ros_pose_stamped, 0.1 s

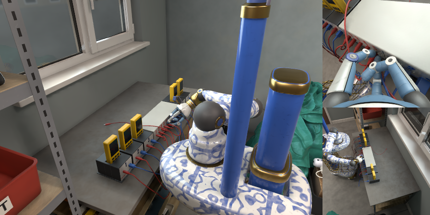R 369 -303 812, 57 61 -55, 19 -75 -63, 12, tips 0 -10 144, -18 -10 95, -7 8 147. Base. Camera -123 696 1501, 42 -78 -47, -89 -46 -4
pose: {position: {x: 0.3691, y: -0.3033, z: 0.8124}, orientation: {x: -0.880, y: 0.018, z: -0.318, w: 0.353}}
gripper: {position: 0.0117}
thumb: {thumb_x: 0.0000, thumb_y: -0.0099, thumb_z: 0.1440}
index: {index_x: -0.0180, index_y: -0.0102, index_z: 0.0952}
middle: {middle_x: -0.0073, middle_y: 0.0082, middle_z: 0.1466}
base: {forward: 0.0000, left: 0.0000, turn_left: 0.000}

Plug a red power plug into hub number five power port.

pose: {position: {x: 0.3738, y: -0.3029, z: 0.8104}, orientation: {x: -0.879, y: 0.018, z: -0.320, w: 0.352}}
gripper: {position: 0.0000}
thumb: {thumb_x: 0.0000, thumb_y: 0.0039, thumb_z: 0.1358}
index: {index_x: -0.0179, index_y: -0.0099, index_z: 0.0956}
middle: {middle_x: 0.0016, middle_y: -0.0063, middle_z: 0.1388}
base: {forward: 0.0001, left: -0.0002, turn_left: 0.000}
